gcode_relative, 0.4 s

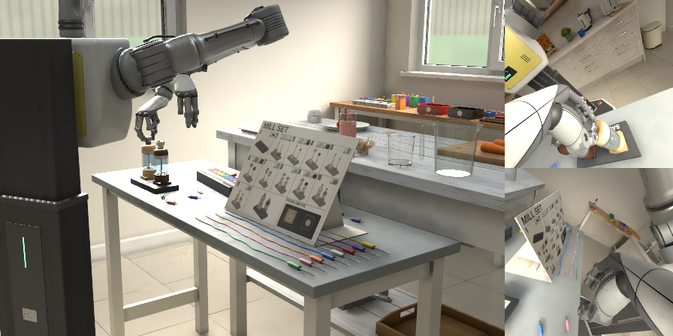R 366 -182 262, 0 0 -100, -79 -62 0, 38, tips 14 23 134, 25 78 135, 7 78 135, -11 43 71. L 530 83 172, 0 0 -100, 96 -29 0, 20, tips 16 -33 134, 25 -68 135, 6 -70 135, -11 -46 60. Base. Camera -1281 -1116 529, 89 39 -22, 40 -92 0

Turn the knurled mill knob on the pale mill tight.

T1 G91 G1 X0.0 Y0.4 Z0.1 A0.0 B0.0 C0.0 S38.4
T2 G91 G1 X0.0 Y0.4 Z0.0 A0.0 B0.0 C0.0 S21.9
T2 M100 (thumb) 1.0 14.2 4.0
T2 M100 (index) 1.3 -6.5 2.1
T2 M100 (middle) 0.2 -9.6 3.2
